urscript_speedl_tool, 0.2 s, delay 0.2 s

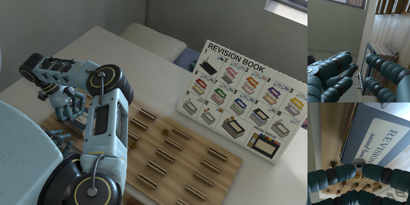R -179 801 590, 53 84 -14, 24 1 97, 6, tips 19 -10 108, 19 11 109, -19 4 108, -19 -6 108. L -212 792 491, 53 10 85, 10 98 -18, 17, tips 19 17 131, 19 -16 131, -19 -16 131, -19 16 131. Base. Camera 897, 7 77 64, 100 -9 0

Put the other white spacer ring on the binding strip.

speedl(in_tool([0.034, 0.056, -0.041, -0.71, 0.01, -1.06]), a=5) # right
rq_move(255) # right
set_thumb([0.000, 0.000, 0.000]) # right
set_index([0.000, 0.000, 0.000]) # right
set_middle([0.000, 0.000, 0.000]) # right
set_ring([0.000, 0.000, 0.000]) # right
speedl(in_tool([0.000, 0.000, 0.000, 0.00, 0.00, 0.00]), a=5) # left
rq_move(216) # left
set_thumb([0.000, 0.000, 0.000]) # left
set_index([0.000, 0.000, 0.000]) # left
set_middle([0.000, 0.000, 0.000]) # left
set_ring([0.000, 0.000, 0.000]) # left
set_base([0.000, 0.000, 0.00])
